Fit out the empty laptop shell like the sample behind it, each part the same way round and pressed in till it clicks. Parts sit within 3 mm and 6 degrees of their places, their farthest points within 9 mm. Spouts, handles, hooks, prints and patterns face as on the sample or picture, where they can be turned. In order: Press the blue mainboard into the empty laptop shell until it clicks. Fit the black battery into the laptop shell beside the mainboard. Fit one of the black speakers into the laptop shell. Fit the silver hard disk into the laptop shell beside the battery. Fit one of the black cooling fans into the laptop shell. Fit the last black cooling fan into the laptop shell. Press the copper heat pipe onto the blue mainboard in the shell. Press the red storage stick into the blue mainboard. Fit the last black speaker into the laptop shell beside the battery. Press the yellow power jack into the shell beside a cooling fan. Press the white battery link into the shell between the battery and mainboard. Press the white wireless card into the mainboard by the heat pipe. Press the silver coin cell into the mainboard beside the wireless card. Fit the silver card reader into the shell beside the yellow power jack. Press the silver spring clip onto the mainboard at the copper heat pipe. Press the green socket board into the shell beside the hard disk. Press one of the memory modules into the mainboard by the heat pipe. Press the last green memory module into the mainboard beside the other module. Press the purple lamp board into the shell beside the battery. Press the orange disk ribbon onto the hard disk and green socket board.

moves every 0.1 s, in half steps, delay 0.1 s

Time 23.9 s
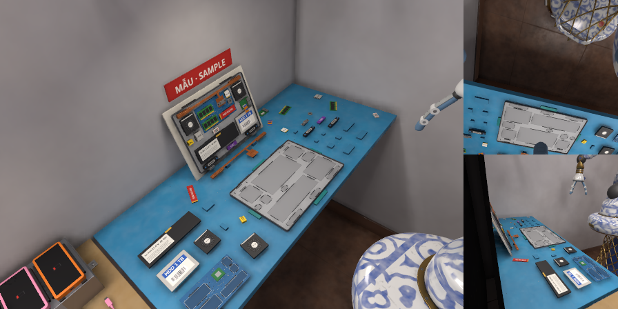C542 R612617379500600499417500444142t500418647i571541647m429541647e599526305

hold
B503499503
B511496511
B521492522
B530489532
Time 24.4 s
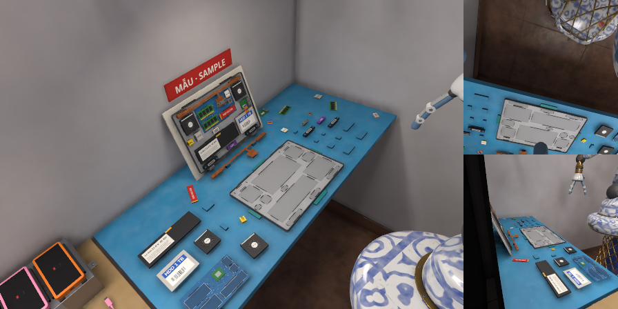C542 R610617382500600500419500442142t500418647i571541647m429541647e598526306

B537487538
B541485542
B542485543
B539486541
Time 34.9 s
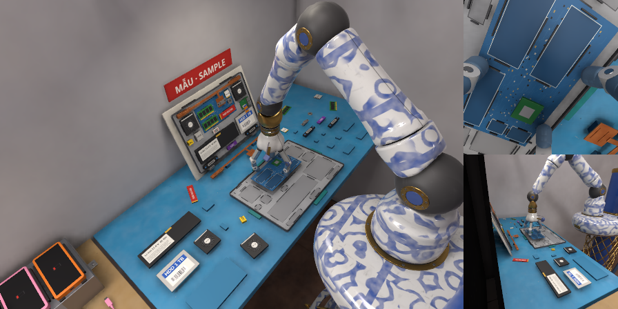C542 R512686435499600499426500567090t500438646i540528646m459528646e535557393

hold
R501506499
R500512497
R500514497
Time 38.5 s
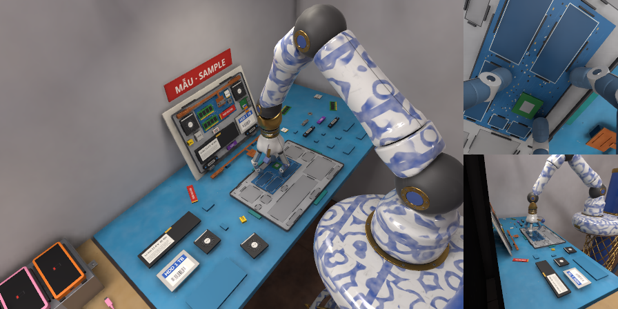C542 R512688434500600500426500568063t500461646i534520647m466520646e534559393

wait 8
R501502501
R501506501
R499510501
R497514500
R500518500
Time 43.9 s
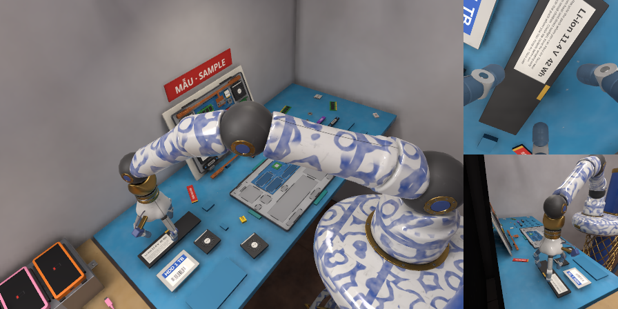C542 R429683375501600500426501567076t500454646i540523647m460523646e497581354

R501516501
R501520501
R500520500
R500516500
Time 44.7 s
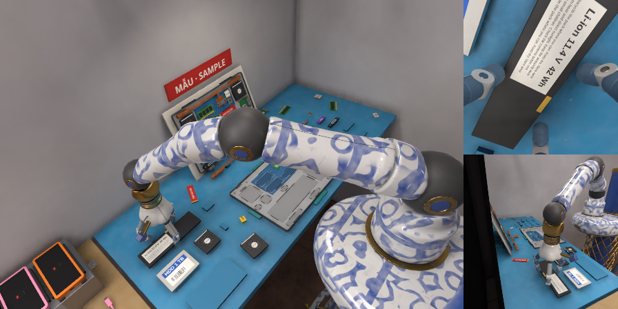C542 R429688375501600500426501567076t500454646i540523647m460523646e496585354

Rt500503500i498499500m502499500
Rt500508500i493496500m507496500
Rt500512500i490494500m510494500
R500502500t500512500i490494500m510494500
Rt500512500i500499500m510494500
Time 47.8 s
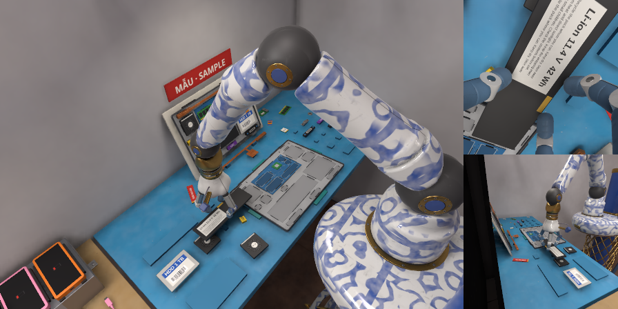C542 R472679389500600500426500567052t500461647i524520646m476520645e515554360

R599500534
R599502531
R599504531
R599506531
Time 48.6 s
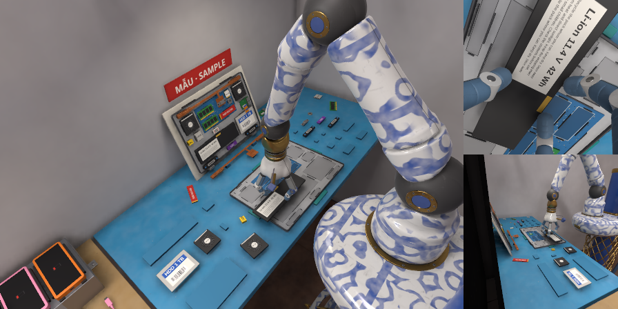C542 R515682403500600500426500567052t500461647i524520646m476520645e535545375

R545514513
R528508507
R513504505
R504500502
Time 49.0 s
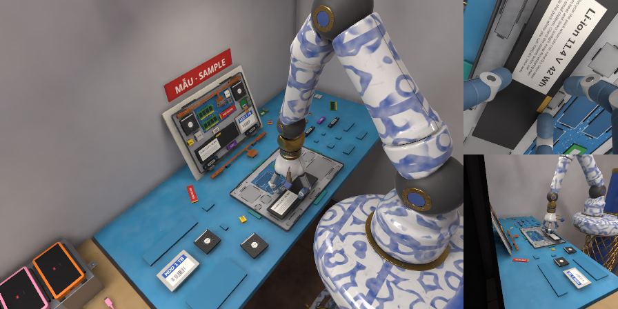C542 R524684406500600500426500567052t500461647i524520646m476520645e539545381

hold
hold
R499504501
R497510500
R497512500
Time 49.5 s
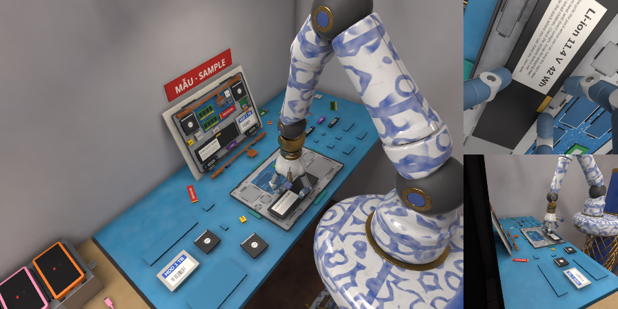C542 R524685406500600500426500567052t500461647i524520646m476520645e539546382

R500510500
R500508500
R500508500
R500510500
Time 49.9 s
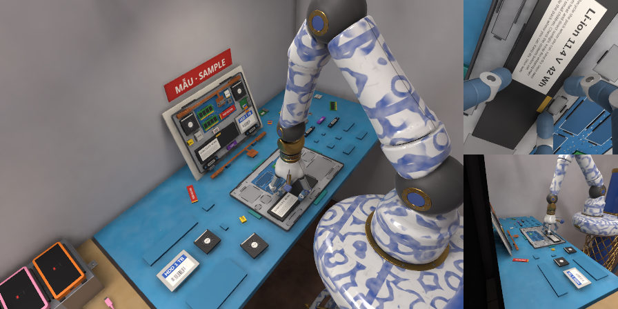C542 R523688406500600500426500567052t500461647i524520646m476520645e538548383

R500516500
R500522500
R500526500
hold
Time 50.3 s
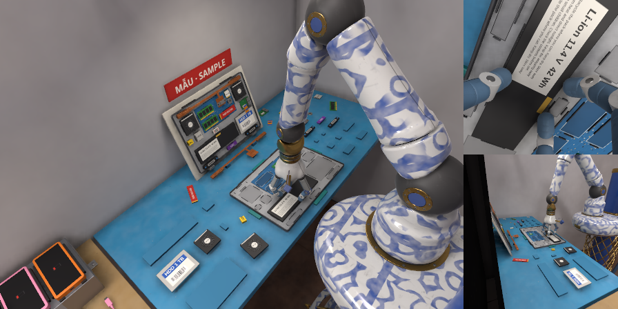C542 R524688406501600499426501567050t500461646i523520645m477520645e537549384

hold
R500514500
R500506500t500513498i497491498m503491498
R500498500t500509499i501494499m499494500
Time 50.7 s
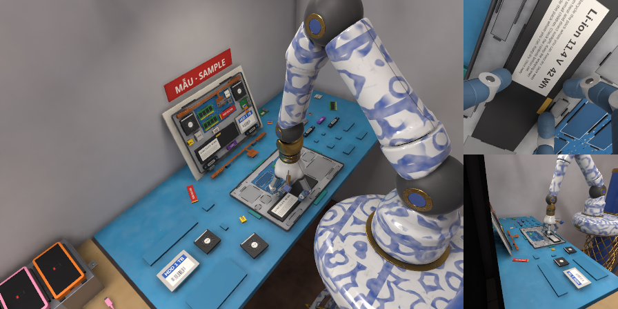C542 R524689406502600498426502567050t500461646i522520645m477520644e537549384

R500490500t500501500i510499501m491501501
R500488500t500495501i515505502m485505502
Rt500494501i515505502m485505502
Rt500495501i510503501m490502501
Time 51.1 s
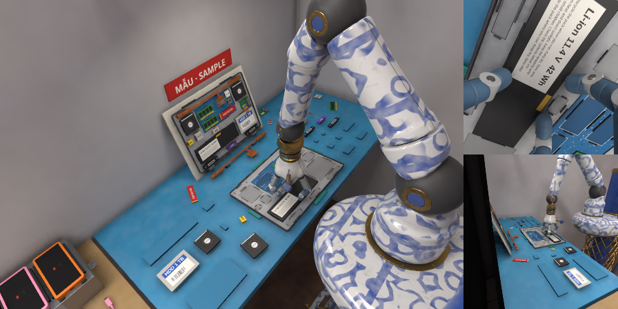C542 R523687406501600499426501567058t500460646i530520646m471520646e538548383

Rt500498500i504500500
hold
R500494500
R501488501t500503500i498498500m503499500
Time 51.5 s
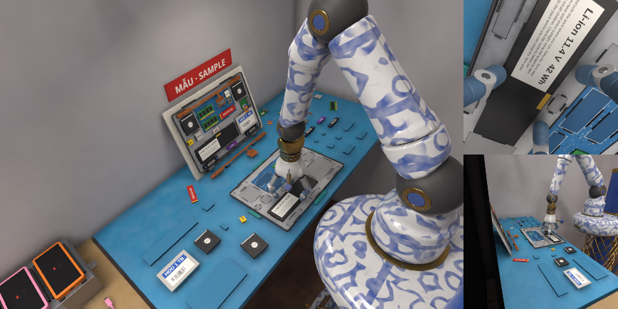C542 R523687406500600500426500567074t500455647i539523647m461522647e538547383

R507484510t500509500i493496500m508496500
R515484522t500512500i490494500m511494500
R524488541t500513500i489494500m510494500
R533492557t500513500i489494500m511494500
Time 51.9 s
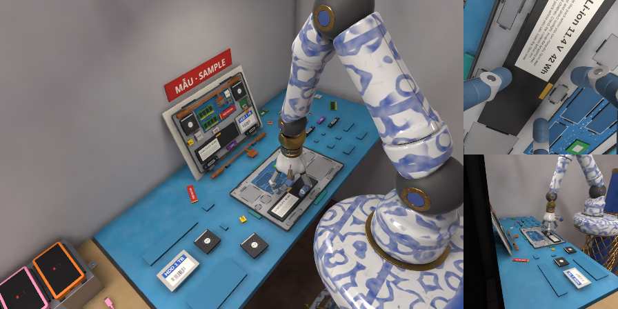C542 R525684408500600500426500567060t500463647i533519647m467519647e541545382

R546492574t500503499i497498499m503498499
R555492587t500510497i488493496m512493496
R558492593t500504500i496498500m503498500
R558494593m502498501
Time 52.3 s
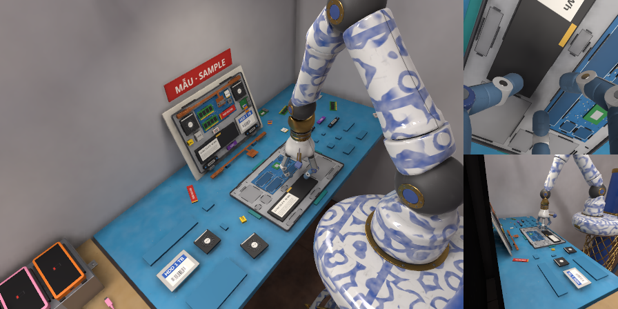C542 R534682424500600499426500567038t500473646i524514646m477514646e549547389

R557494592t500502500i497498500m503498500e529522538
R557496592t500512495i485491493m515491493
R557498595t500499500i500500501m500500501
R557500595i504502502m496502502
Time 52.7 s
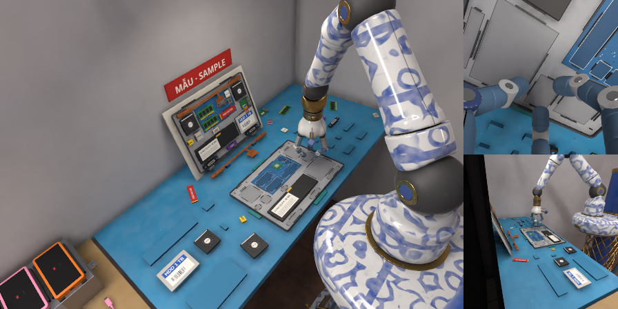C542 R546681444500600499426501567022t500481645i516509645m484509645e556552398

R555502593
R555502593
R558504593
R557506592
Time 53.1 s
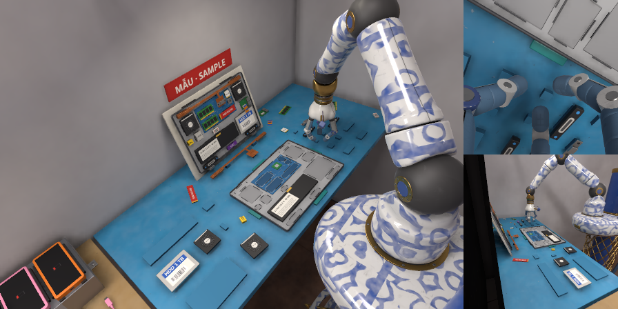C542 R559681465500600499426501567029t500477646i519511646m480511646e564561408

R555506593
R553506590
R546504577
R537500561
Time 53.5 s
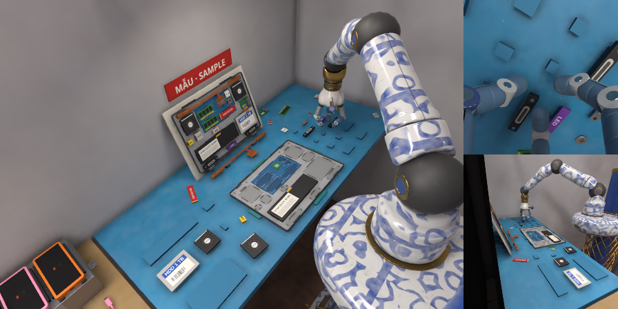C542 R571682485500600499426501567030t500476646i520511647m480511646e571575417

R525498542
R516498529
R508498515
hold
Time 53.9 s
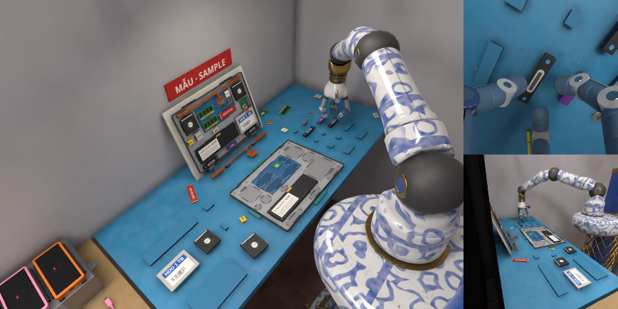C542 R577682495499600499426500567030t500476646i520511647m480511646e575586421

hold
hold
R499508499
R499516499
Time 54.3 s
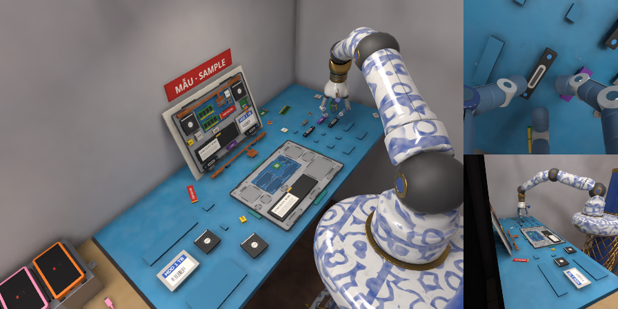C542 R577682496500600500426500567030t500476646i520511647m480511646e575586421

R499520499
R499520499
R499516499
R500512500
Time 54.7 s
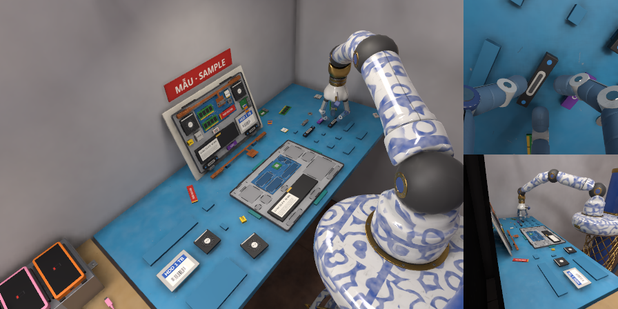C542 R577686495500600500426500567030t500476646i520511647m480511646e575589422

R500508500
R500504500
R500502500
Rt500502500i498499500m502499500
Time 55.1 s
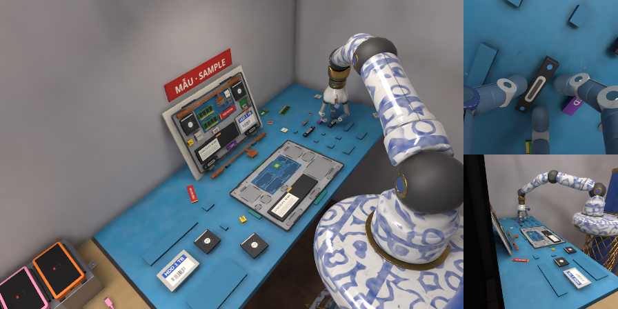C542 R577688495500600500426500567030t500476646i520511647m480511646e575590422

Rt500505500i496498500m504498500
Ri496498500
Rt500505500i496498500m504498500
Rt500505500i496498500m504498500
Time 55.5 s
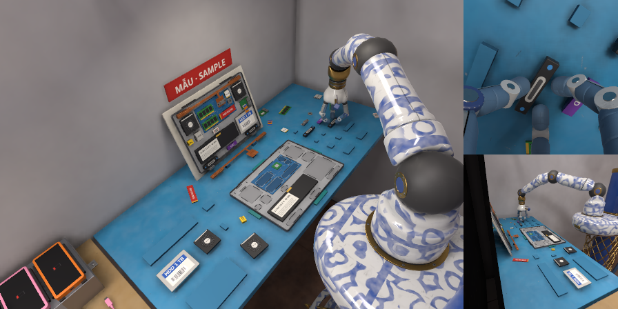C542 R577688495500600500426500567023t500480646i517510647m483510646e575590422

Rt500505500i496497500m504498500
Rt500505500i496497500m504498500
Rt500505500i495497500m504498500
Rt500499500i495497500m504497500
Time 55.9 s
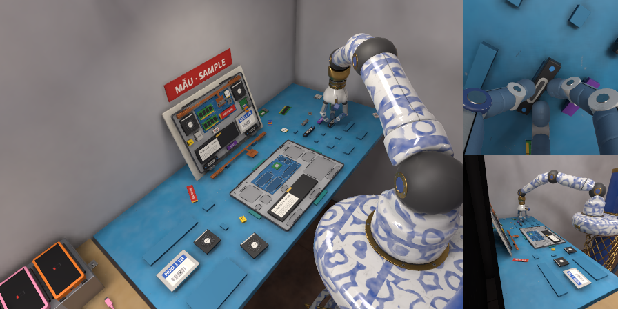C542 R577688495500600500426500567014t500486647i513508647m487508647e575590422

Ri494496499m500499500
Ri494496499
Ri494496499
Rt500503499i497497498m504498499
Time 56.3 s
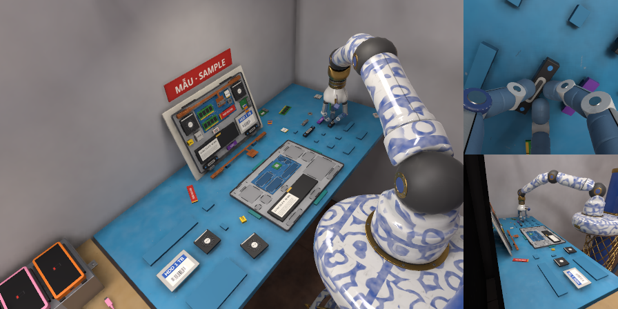C542 R577688495500600500426500567010t500485647i509506648m488506647e575590422

Rt500506498i494496496m508496497
hold
hold
R500494500i496496497
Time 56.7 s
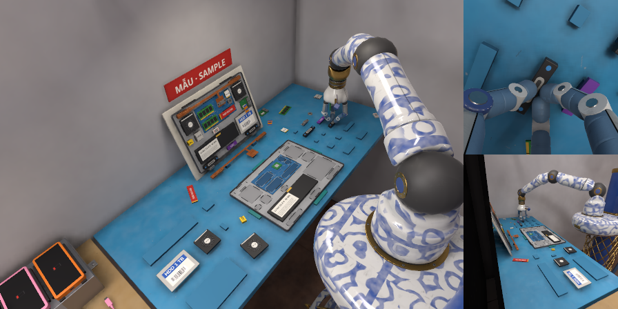C542 R577688495500600500426500567004t500487646i505505646m492505646e575590422

R500488497
R498480489
R493476474
R488472454
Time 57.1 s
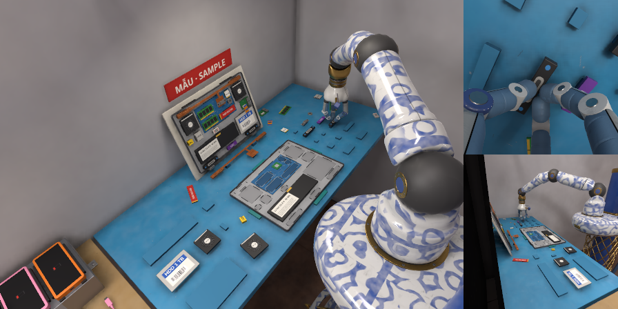C542 R577686494500600500426500567003t500487647i505504646m492505646e575587422

R485472436
R480480413
R475488398
R472494393497498500500
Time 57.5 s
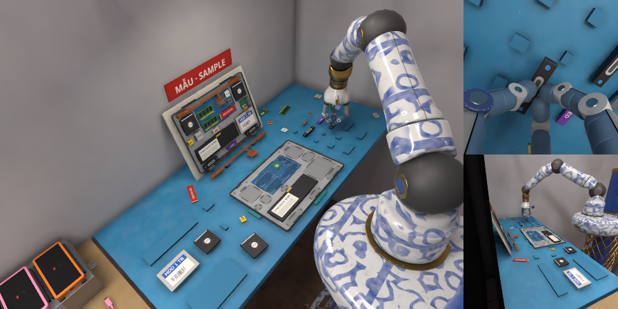C542 R574681481500600500426499567003t500487647i505504646m492505646e572570415

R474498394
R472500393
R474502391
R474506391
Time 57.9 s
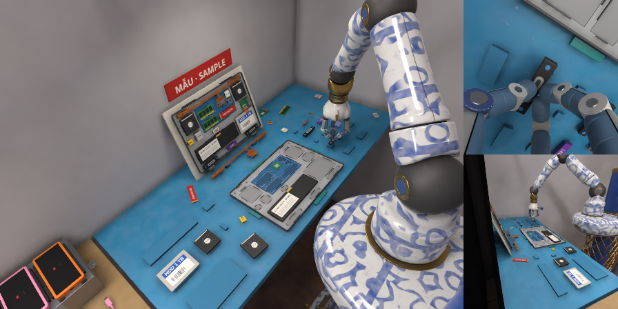C542 R568680457500600500425500566003t500487647i505504646m492505646e569555404

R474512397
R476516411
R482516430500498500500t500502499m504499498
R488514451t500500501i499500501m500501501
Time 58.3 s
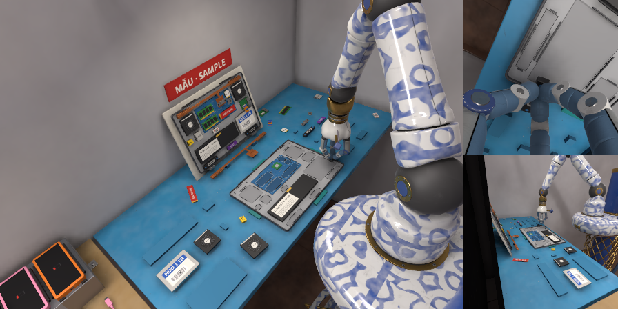C542 R562682435500600500425500566001t500489645i506503646m493503645e566548397

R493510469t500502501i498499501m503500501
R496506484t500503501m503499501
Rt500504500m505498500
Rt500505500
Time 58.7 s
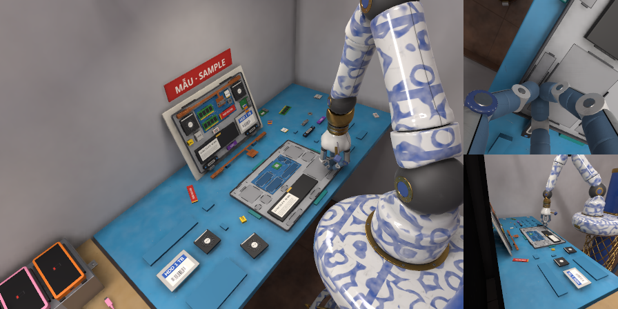C542 R561685427500600500425500566001t500490647i506503648m492504647e564547395

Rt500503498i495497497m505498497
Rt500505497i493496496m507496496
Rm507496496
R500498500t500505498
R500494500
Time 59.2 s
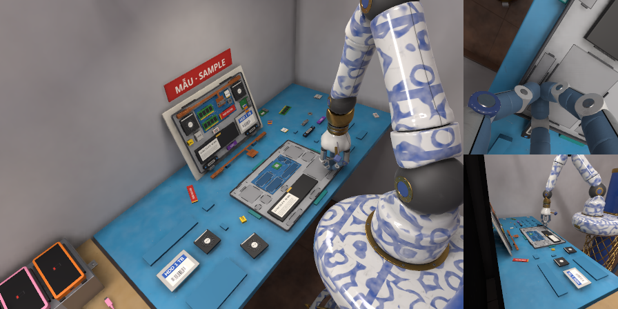C542 R561685427500600500425500566000t500492647i506503648m494503647e564547395

R500492503m506497497
R497494514t500498499i500500498m500501498
R496496531t500490500i510506499m491506499
R492496551t500486500i514508499m486508499
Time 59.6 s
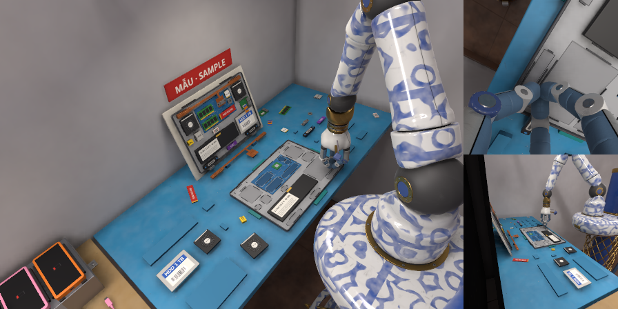C542 R560683429500600500425500566000t500491647i506503647m493503647e564546395

R488494570t500488500i513508500
R485494590500502500500
R483494603
R482496608i501501500m499501500
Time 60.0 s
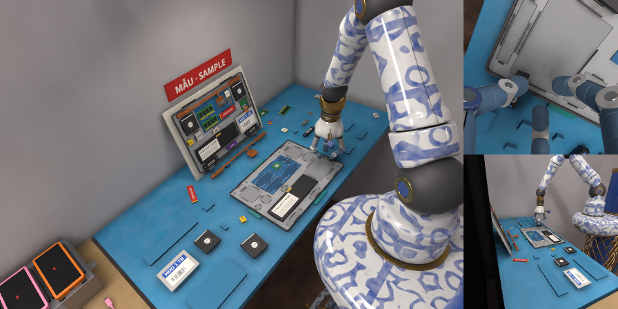C542 R558682444500600500425500566029t500477647i519511646m481511646e563551400

R484500607
R484502610
R484502604
R486502589
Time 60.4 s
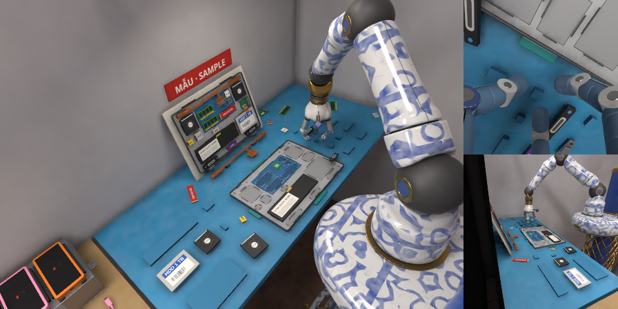C542 R554682467500600499425501566031t500477646i520512647m480511646e561563409

R490498566
R492498545500502500500
R496498528
R498500513
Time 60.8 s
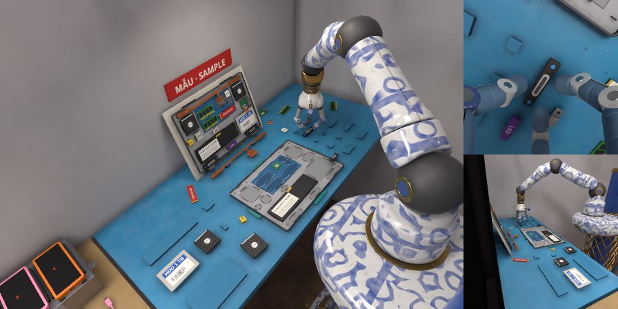C542 R551682482500600498426501567031t500477646i520512647m480511646e561575416

hold
hold
R500506500
R499514501503498500500
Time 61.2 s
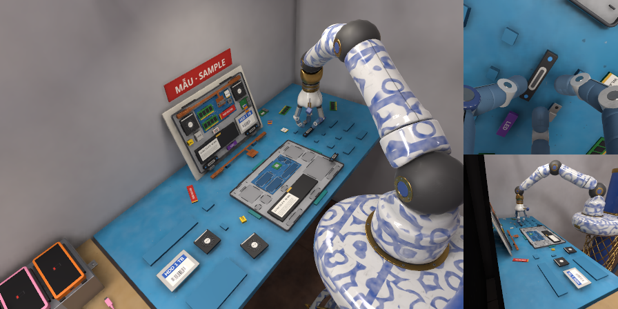C542 R551682484500600499426501567031t500477646i520512647m480511646e561576416

R499520501
R500520500
R500516500
R500512500
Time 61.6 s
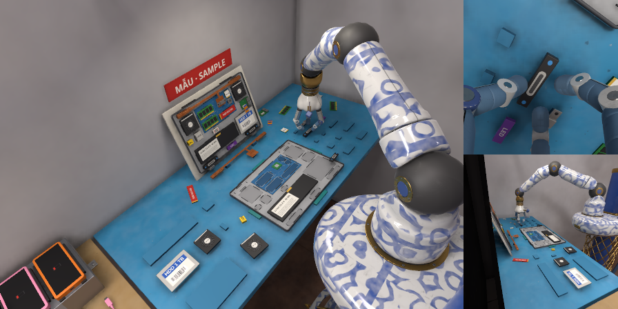C542 R551686484500600500425500566031t500477646i520512647m480511646e560578417

R500508500
R500504500
R500502500
Rt500503500i498499500m502499500
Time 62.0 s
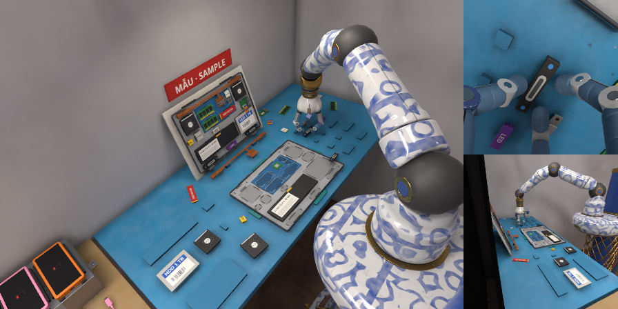C542 R551688484500600500425500567031t500477646i520512647m480511646e560579418

Rt500505500i496498500m504498500
hold
Rt500505500i496497500m504498500
Rt500505500i496497500m504498500
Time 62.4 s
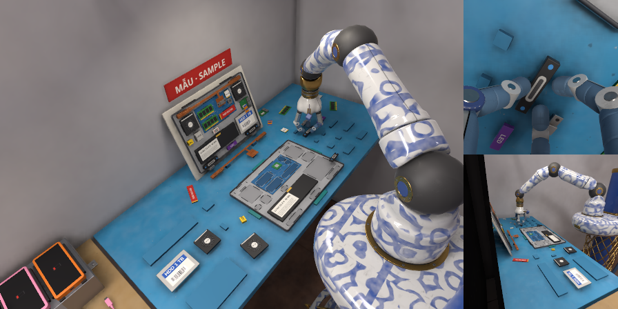C542 R551688484500600500425500567024t500481646i518510647m482510646e560579418

Rt500505500i496497500m504498500
Rt500505500i495498500m504498500
Rt500505500i495498500m504498500
Rt500505500i499500500m504497500
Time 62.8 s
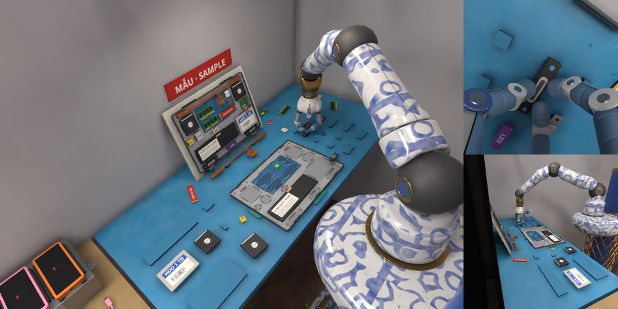C542 R551688484500600500425500567014t500486647i513508647m487508647e560579418

Rt500505500m505497500
Rt500505500m505496500
Rt500502498i496497498m503497497
Rt500504497i493495497m506495496
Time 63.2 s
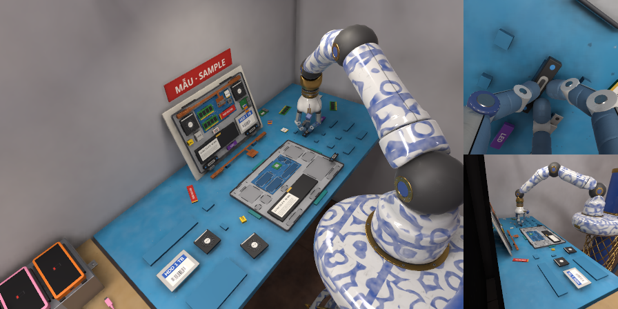C542 R551688484500600500425500567008t500490648i512508647m490508648e560579418

hold
hold
R500496500
R500488497
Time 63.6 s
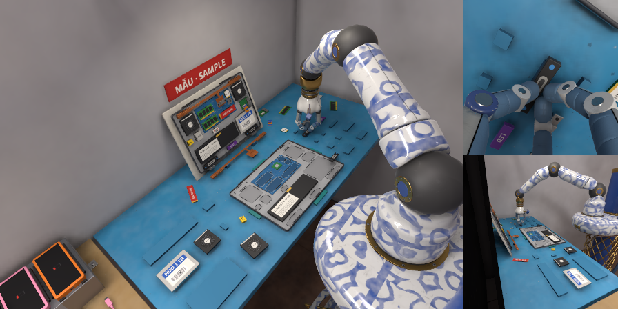C542 R551688484500600500425500567005t500490647i508507646m493507646e560579418

R502480487
R505474473
R509472454501500501500
R512472433
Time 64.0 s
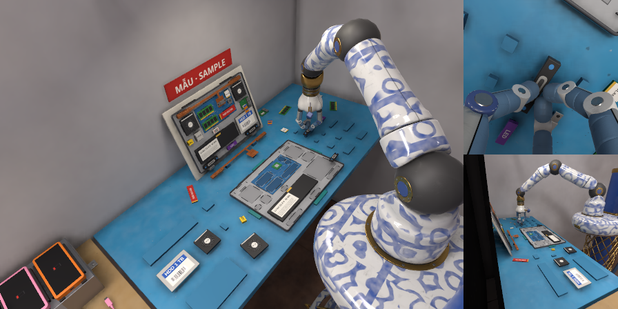C542 R551684482500600500425500567004t500489647i508507646m493507646e561574415

R517480412501500501500
R519490399
R520496392
R519500390499500501500
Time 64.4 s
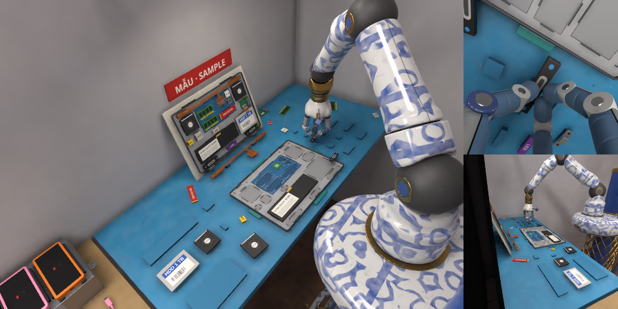C542 R555680464499600502425498566004t500489647i508507646m493507646e563558406

R519504390
R519510393500500500500
R517514406500500500500
R513516426499500501500
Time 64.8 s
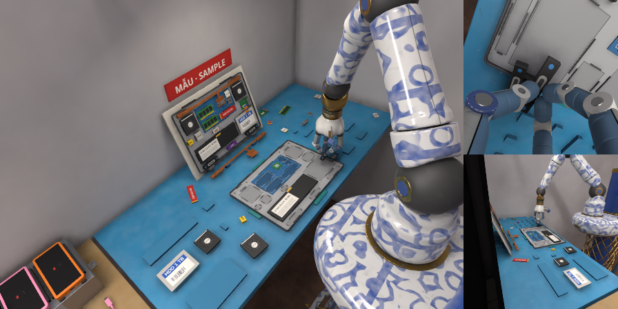C542 R559681440498600503425496566004t500489647i507507646m493507646e565548397

R509514451499500501500
R506510471
R503506486
R502502496
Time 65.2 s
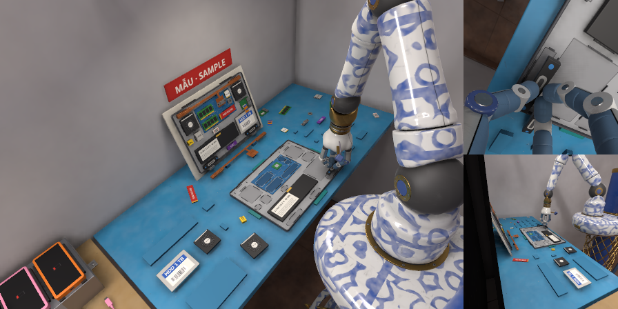C542 R561684428497600503425496566004t500489647i507507646m493507646e567546395

hold
hold
R499506501497500497500
R497512503493500495500
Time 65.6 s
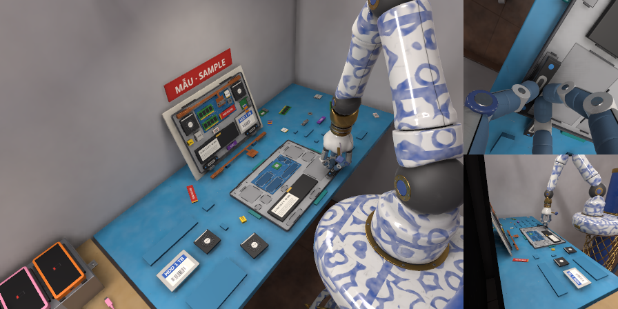C542 R561684427498600503425496566004t500489647i507507646m493507646e567546395

R497512503
R499510501499500499500
R500510500
R500510500
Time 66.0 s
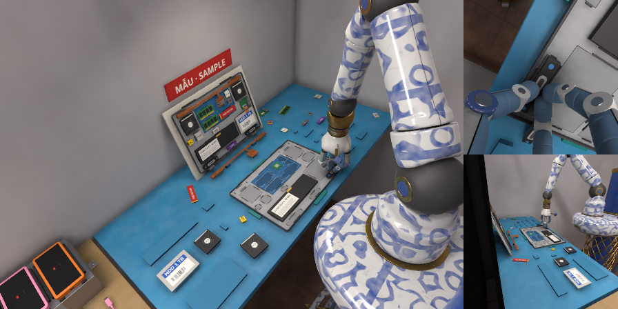C542 R561687427500600500425500566003t500490647i507506645m493506646e565548397

R500512503
R500518503m501499499
R499524501
R497528503
